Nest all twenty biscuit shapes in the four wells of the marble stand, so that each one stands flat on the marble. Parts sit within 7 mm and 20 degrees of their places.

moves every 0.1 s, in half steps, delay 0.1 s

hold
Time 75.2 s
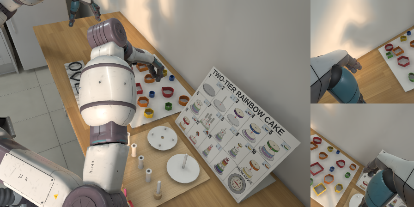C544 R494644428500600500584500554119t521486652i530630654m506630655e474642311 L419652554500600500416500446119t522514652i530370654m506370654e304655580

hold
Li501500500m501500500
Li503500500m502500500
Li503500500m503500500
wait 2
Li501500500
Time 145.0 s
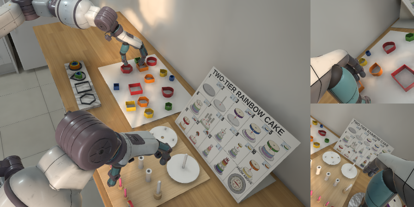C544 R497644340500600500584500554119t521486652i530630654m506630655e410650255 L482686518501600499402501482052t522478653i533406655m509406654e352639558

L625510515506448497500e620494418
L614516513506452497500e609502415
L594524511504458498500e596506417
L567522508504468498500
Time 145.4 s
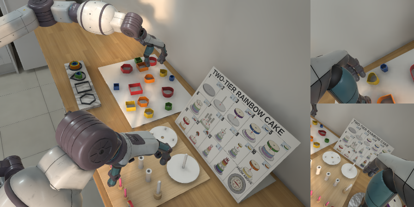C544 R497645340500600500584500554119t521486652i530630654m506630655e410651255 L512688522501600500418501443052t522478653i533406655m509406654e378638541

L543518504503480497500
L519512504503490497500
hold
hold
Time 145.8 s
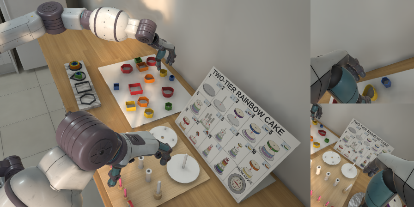C544 R497645340500600500584500554119t521486652i530630654m506630655e410651255 L522692524501600501429502430052t522478653i533406655m509406654e389640531

L500500500
L500504500
L496516499500506500500
L490528499500510500500
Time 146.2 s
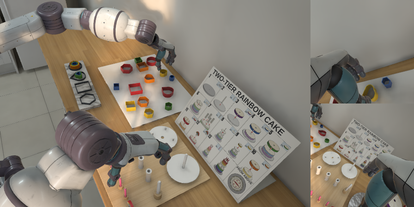C544 R497644340500600500584500554119t521486652i530630654m506630655e410651255 L522692524502600502429503430052t522478653i533406655m509406654e389640531

L492530500
L497528500500502500500
L500528500
L500526500e499506501
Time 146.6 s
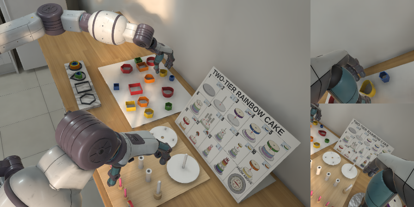C544 R496644340500600500584500554119t521486652i530630654m506630655e410651255 L521698524502600502426503433052t522478653i533406655m509406654e387643533

L500516500
hold
hold
hold
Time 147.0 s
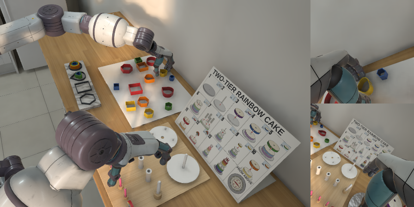C544 R497644340500600500584500554119t521486652i530630654m506630655e410651255 L521702524502600502426503433052t522478653i533406655m509406654e387644533

Lt500498500i500502500m500502500
Lt500495500i500505500m500505500
Lt500492500i500508500m500508500
Lt500490500i500510500m500510500
Lt500498500i500501500m500501500
Lt500495499i500502499m500500499
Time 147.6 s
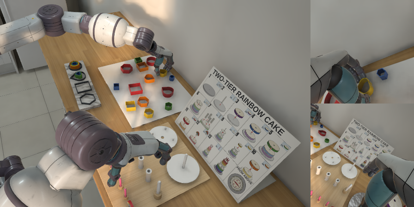C544 R497644340500600500584500554119t521486652i530630654m506630655e410651255 L521702524502600502426503433038t522472653i534413655m509414654e387644533

Lt501491498i499503499m500501499
Li499504499
L500498500t501491498i499507499m500504499
L500480500i500508499
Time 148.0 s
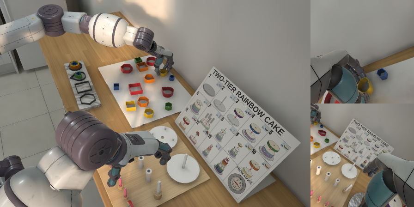C544 R497644340500600500584500554119t521486652i530630654m506630655e410651255 L521702524502600502426503433035t521469653i533411655m509415654e387644533

L499460499m500502500
L493452499500494500500i499509499m500502500
L483456498500488500500
L457460493500480500500e478466515
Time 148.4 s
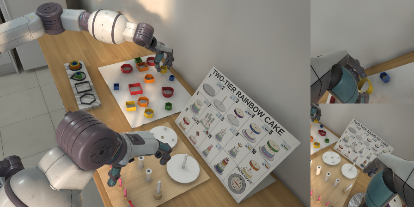C544 R497644340500600500584500554119t521486652i530630654m506630655e410651255 L520695523502600502427503432033t521468652i534412655m509418653e387641533

L426466488500472500500t502491499i499509498m500501500e466464528
L399478485501466501500e455470537
L380492482500462503500e449476540
L375500482500460503500e452480537
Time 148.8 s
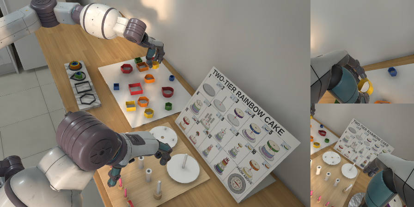C544 R497645340500600500584500554119t521486652i530630654m506630655e410651255 L506688521503600503442504419033t521469653i534413655m509419653e380635539

L375500482499460504500e452484534
L373504480499460504500e460494531
Re500500500 L375498479499458504500e460472523
L375502479499458504500e459432509
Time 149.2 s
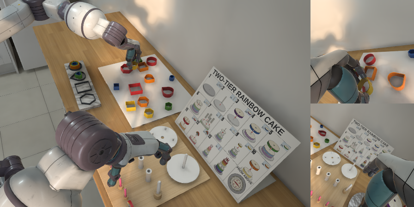C544 R497644340500600500584500554119t521486652i530630654m506630655e410650255 L478688517503600503469504405033t521469653i534413655m509419653e368632548

L376498480499460504500t503491498e456402497
L373500480497460506500e456424500
L373500480497458506500e458440502
L375504482499458504500e461456504
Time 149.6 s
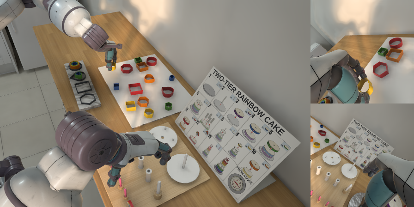C544 R497645340500600500584500554119t521486652i530630654m506630655e411651255 L451688513503600503499503400033t521469653i534413655m509419653e357616550

L376504483500460506500e461474510
L388508483499464507500e465466503
L405512485497468506500e470468500
L430512487499476504500e479482502
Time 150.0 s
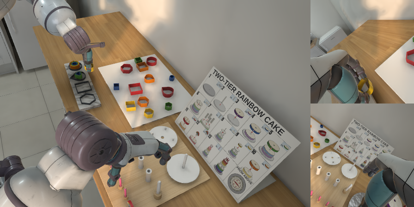C544 R497645340500600500584500554119t521486652i530630654m506630655e410651255 L427689509502600503524503403033t521469653i534413655m509419653e348608551

L454514493499484504500e490502505
L477508498e499506501
hold
hold
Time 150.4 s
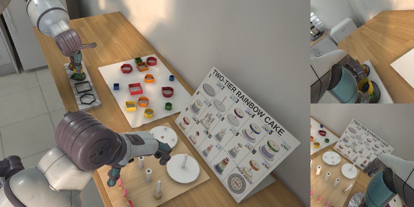C544 R497644340500600500584500554119t521486652i530630654m506630655e410651255 L413691507500600503539503408033t521469653i534413655m509419653e344607552

hold
L500502497500496500500
L497506494500488500500t504491498
L497508494500486500500
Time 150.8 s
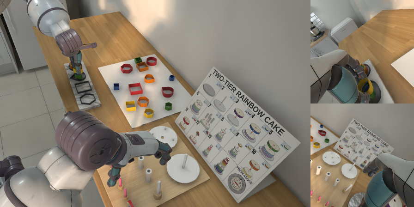C544 R497644340500600500584500554119t521486652i530630654m506630655e410651255 L413691507499600503540503409033t521469653i534413655m509419653e345607552

L497510497
L499510499
L500510500
L500512500
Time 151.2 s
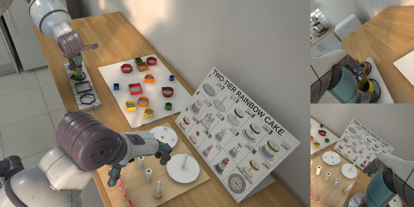C544 R497645340500600500584500554119t521486652i530630654m506630655e411651255 L413693506499600503546503411033t523469653i534413655m509419653e347608552

L500512500500498500500
L499512501
L499512501
L500512500t501491499
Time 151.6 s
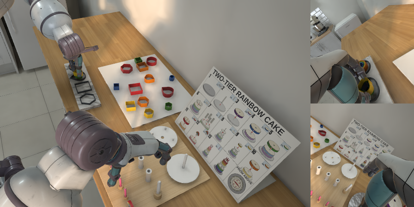C544 R497644340500600500584500554119t521486652i530630654m506630655e410651255 L413696506499600503547503412033t523469653i534413655m509419653e347609552

L500510500
L500510500
L500512500
L500512500
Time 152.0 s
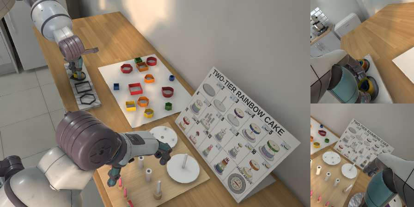C544 R497644340500600500584500554119t521486652i530630654m506630655e410651255 L413698506499600503547503412033t522469653i534413655m509419653e348611552

L500500500
hold
hold
hold
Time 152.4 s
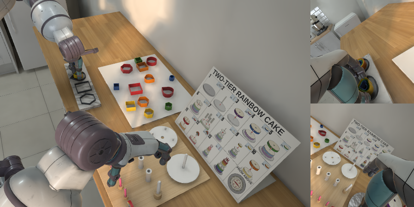C544 R497644340500600500584500554119t521486652i530630654m506630655e410651255 L413699506499600503547503412033t522469654i534412655m509419653e348611552

hold
hold
Lt502492498i499508498
L500502500t501497499i499503499
Lt501500500i500499500
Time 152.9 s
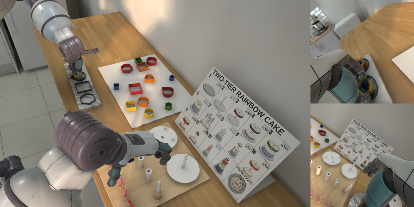C544 R497644340500600500584500554119t521486652i530630654m506630655e410651255 L413699506499600503547503412033t522470654i534412655m509419653e348611552

Lt500501500m500499500
Lm500498500
Lt500501500i500499500
Lt500502500i500498500m500497500
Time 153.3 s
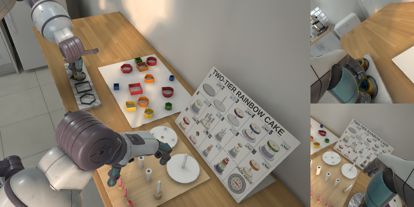C544 R497644340500600500584500554119t521486652i530630654m506630655e410651255 L413699506499600503547503412037t522471653i534411655m509418653e348611552

L500496500t500506500i500494500m500493501
L500482500t500508500i500492500m500489501
L501466501t499510500i500491500m500487501
L506460503t499510500i500491500m500487501
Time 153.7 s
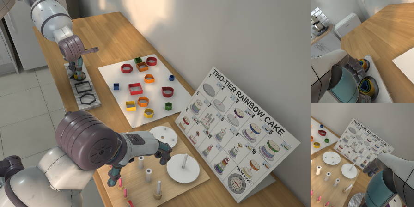C544 R497645340500600500584500554119t521486652i530630654m506630655e410651255 L413696506499600503547503412051t522478653i534404655m509409654e348611552

L516464507499502501500t500508500m500491500
L540468518499504501500i499498500
L565470530500506500500t500502500e515488487
L588482541500506500500m500499500e529494483
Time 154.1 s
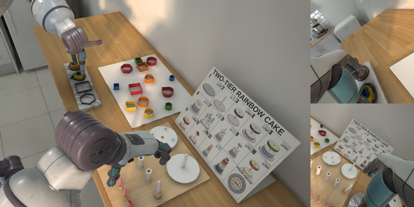C544 R496644340500600500584500554119t521486652i530630654m506630655e410651255 L417689508499600502545503411068t522486653i534397655m509398654e347608551

L601492547500506500500e542506482
L608500551501508499500e546510480
L609502550503508497500e549512477
L608500549501508496500e550514476
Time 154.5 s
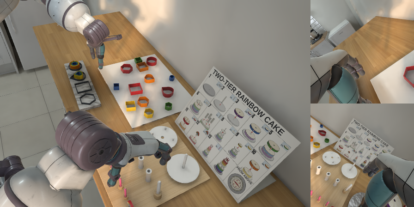C544 R497645340500600500584500554119t521486652i530630654m506630655e410651255 L441687520498600502540503408069t521487653i533397655m509397654e355608547

L607500550501508496500e553514473
L608502551503508497500e558516467
L609502550503508497500e562520462
L609504550501508496500e561522461
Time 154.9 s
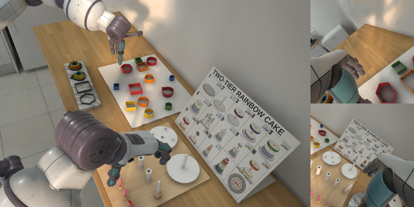C544 R496644340500600500584500554119t521486652i530630654m506630655e410651255 L464686530498600502535502406069t521487653i533397655m509397654e368611541

L609504550501508496500e563524455
L608506549503510497500
L605512549503508497500
L596518543501508496500
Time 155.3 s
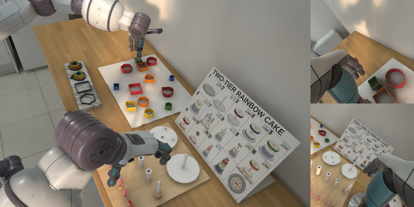C544 R497644340500600500584500554119t521486652i530630654m506630655e411651255 L488687541497600501530502405069t521487653i533397655m509397654e382618531

L582524535e555542447
L558522526504504496500e542532457
L536518517504504496500e527522474
L517510508
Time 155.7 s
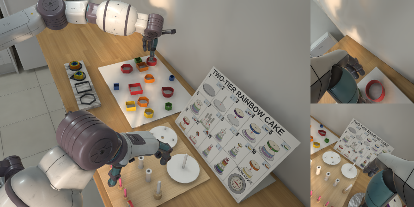C544 R497644340500600500584500554119t521486652i530630654m506630655e410651255 L503691548498600501526501404069t521487653i533397655m509397654e396627519

hold
hold
hold
L503516494
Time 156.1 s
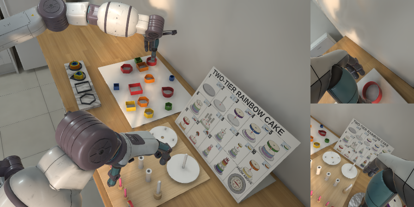C544 R497644340500600500584500554119t521486652i530630654m506630655e410650255 L504692549499600502526502403069t521487653i533397655m509397654e397629518

L503528491
L503532494
L501528499
L500528500
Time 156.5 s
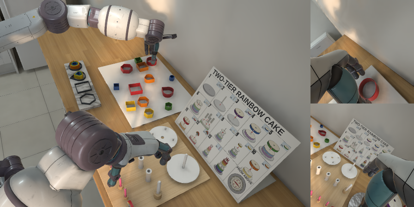C544 R497645340500600500584500554119t521486652i530630654m506630655e410650255 L505698548500600502526502403069t521487653i533397655m509397654e397631518

L499524499
L499516499
L500506500
hold
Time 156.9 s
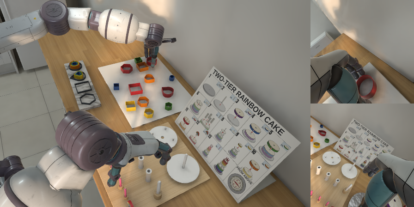C544 R497644340500600500584500554119t521486652i530630654m506630655e410650255 L505702548500600502526502403069t521487653i533397655m509397654e397634518

hold
Lt500498500m500502500
Lt500495500i500504500m500505500
Lt500492500i500508500m500508500
Lt500490500i500510500m500506500
Lt500496500i500505500m500505500
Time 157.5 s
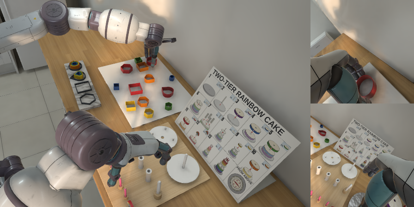C544 R497644340500600500584500554119t521486652i530630654m506630655e410650255 L505702548500600502526502403061t521483654i533401655m509402654e398634518

Lt500501500m500501500
Lt500498499i500503499m500501499
Lt501493499i500505499m500502499
L500496500t501489499i500505499m500504499
L500478500t501490499
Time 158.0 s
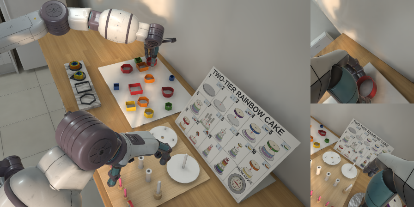C544 R497644340500600500584500554119t521486652i530630654m506630655e410650255 L505702548500600502526502403053t521480653i534405655m509407654e398634518

L500460500t501490499i499508499m500504500
Re500502500 L494454497t501490499i499509499e493470499
L484458496
L459462492
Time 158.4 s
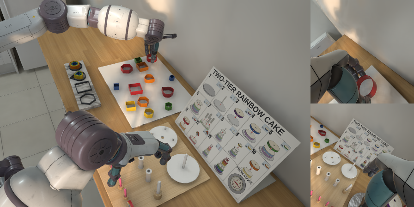C544 R497645340500600500584500554119t521486652i530630654m506630655e410651255 L505695547500600502526502403050t521478653i534406655m509409654e397630518

L429466488
L402478482e419446572
L386488479499500501500e412450571
L380496476e409462568
